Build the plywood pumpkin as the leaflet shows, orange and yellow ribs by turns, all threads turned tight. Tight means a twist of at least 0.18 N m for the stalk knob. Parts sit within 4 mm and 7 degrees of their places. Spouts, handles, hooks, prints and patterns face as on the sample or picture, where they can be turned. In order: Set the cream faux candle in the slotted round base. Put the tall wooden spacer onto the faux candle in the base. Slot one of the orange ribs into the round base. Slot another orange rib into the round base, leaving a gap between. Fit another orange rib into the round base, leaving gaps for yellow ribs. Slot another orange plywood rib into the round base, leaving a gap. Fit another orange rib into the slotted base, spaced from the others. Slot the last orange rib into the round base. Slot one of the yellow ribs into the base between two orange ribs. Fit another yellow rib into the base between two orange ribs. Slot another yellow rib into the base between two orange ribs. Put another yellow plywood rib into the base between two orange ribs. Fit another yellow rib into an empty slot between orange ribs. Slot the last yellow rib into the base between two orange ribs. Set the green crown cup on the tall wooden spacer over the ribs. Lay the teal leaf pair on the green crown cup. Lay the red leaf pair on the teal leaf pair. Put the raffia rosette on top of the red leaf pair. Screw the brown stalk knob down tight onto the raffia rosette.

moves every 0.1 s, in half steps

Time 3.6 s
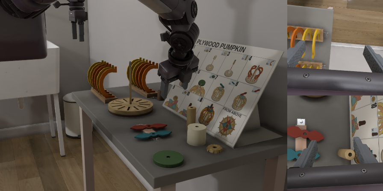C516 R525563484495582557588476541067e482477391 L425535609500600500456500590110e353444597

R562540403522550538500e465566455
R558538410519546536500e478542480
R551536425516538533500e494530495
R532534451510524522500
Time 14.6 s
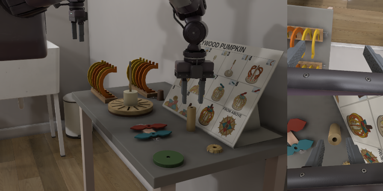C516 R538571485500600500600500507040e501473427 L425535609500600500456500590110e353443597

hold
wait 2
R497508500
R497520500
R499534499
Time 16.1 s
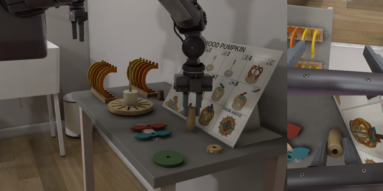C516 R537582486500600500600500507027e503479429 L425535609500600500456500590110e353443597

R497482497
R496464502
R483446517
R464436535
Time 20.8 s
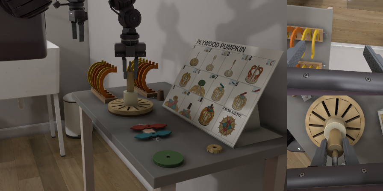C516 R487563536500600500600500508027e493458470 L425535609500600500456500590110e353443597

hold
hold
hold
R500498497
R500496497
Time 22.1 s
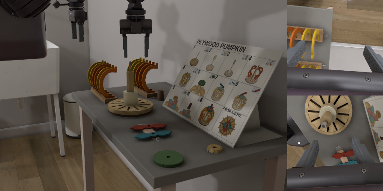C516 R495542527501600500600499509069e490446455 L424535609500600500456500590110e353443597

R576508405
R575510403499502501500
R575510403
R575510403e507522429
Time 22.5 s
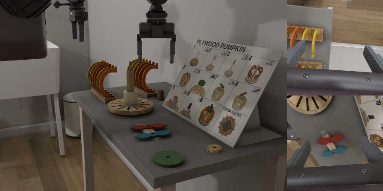C516 R512544506500600500600500508094e492448438 L425535609500600500456500590110e353443597

R575512403e506526433
R575512403e501520442
R575510403e502528446
R574510408e503532452
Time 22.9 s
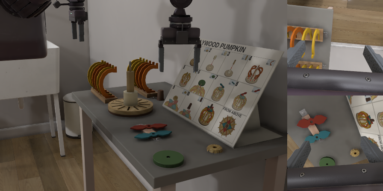C516 R528546485500600500600500508094e493454423 L425535609500600500456500590110e353443597

R561512418500502500500e499522467
R548510436
R529514461
R510518485e507518498
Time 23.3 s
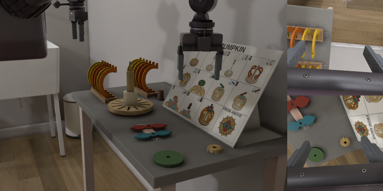C516 R540550471499600500600501507094e493458417 L425535609500600500456500590110e353443597

R501514496
hold
hold
hold
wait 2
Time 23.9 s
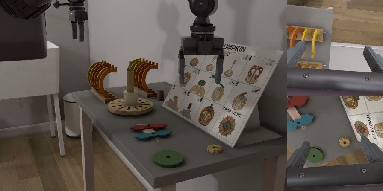C516 R540551471500600500600500507094e493460417 L425535609500600500456500590110e353444597

R499498501
hold
R497498500
hold
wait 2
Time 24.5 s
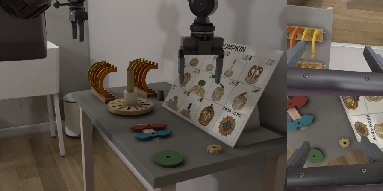C516 R540551471500600500600500507094e493460417 L425535609500600500456500590110e353444597

hold
L499500499499502499500
L499500499497502497500
L497500497497504495500
L498500496494506492500
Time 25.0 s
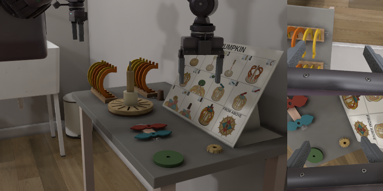C516 R540551471500600500600500507094e493460417 L425536609502600498458503591110e352445597

L498502496492508491500e485524511
L501502496492510491500
L504504493492512488500e481532513
L508506488491514486500e478540516
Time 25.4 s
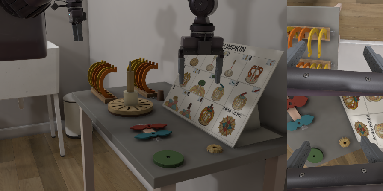C516 R540551472500600500600500507094e494459417 L425536608508599492464510593110e347450599

L509506484489518485500e483544517
L512506481488520484500e483546517
L517506478487524481500e483550517
L524506473487528478500e486554519
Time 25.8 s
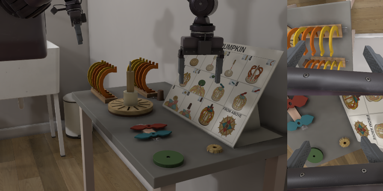C516 R540551472500600500600500507094e493460417 L428538605518597482479522595110e342460602

L529506467489530477500e491560522
L533504463490534475500e500564524
L537502455491538474500e507564525
L542500449493540472500e517562526
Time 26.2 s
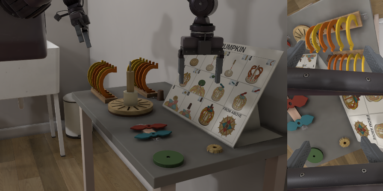C516 R540551472500600500600500507094e493460417 L436539597530589466513532594110e341473606

L545496443494544471500e526564528
L547492440494548471500e536560532
L548488436498550469500e546552530
L548486430499552467500
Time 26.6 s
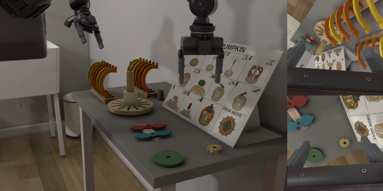C516 R540551472500600500600500507094e493460417 L447538584534580451552528581110e348486612

L545482428502554467500e558538525
L541482427507556468500e567528524
L535480427509558468500e571512522
L531478429511558470500e575498521
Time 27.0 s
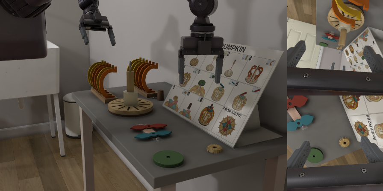C516 R540551472500600500600500507094e494459417 L457535568529574440586508551110e361491617

L525480432514558469500e575490515
L519484436517558472500e577480512
L514486445520558475500e580470506
L510488453522556475500e574458498
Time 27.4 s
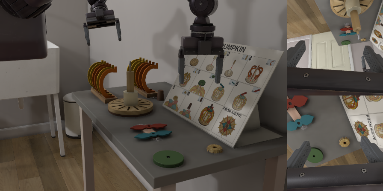C516 R540551471500600500600500507094e493459417 L462531555517577439598484508110e378487620

L505492461523554477500e565454496
L502494470524552479500e559448491
L500496479526548483500e552438487
L499498489527546484500e547434480
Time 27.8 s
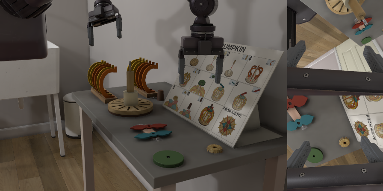C516 R540551471500600500600500507094e493459417 L463530548507586449590472466110e390475618

L499500499528544487500e542436476
L498500506526540488500e534438474
L497498513526536491500e526438470
L497496519525532493500e521438468
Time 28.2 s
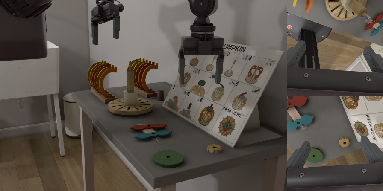C516 R540551471500600500600500507094e493459417 L463530548502593464573474437110e397461612

L499496523525530493500e516442466
L499494526524526494500e513446467
L497492527524522497500e509452468
L499490528521520497500e507458468
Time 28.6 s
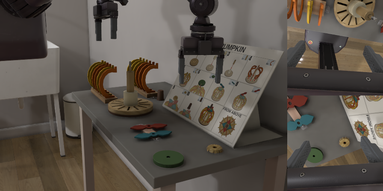C516 R540551471500600500600500507094e493459417 L463529554500598482557485419110e399449605

L497492527518516497500e504464471
L497492524514512499500e503468476
L497492521513512501500e503474479
L498492517511510499500e503480481
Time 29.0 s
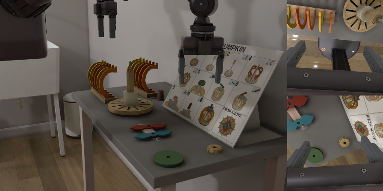C516 R540551471500600500600500507094e493459417 L463527560500600496546497411110e399442600

L498494511508506499500e501486487
L498496509e502492491
hold
L497498500501500499500
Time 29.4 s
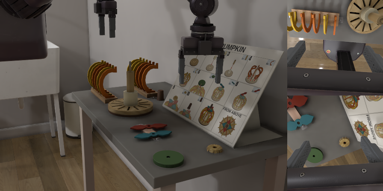C516 R540551471499600500600500507094e493460417 L463526562500600500543500410110e398440598

hold
L497498500
L497498500500500500460
L497508500500500500460
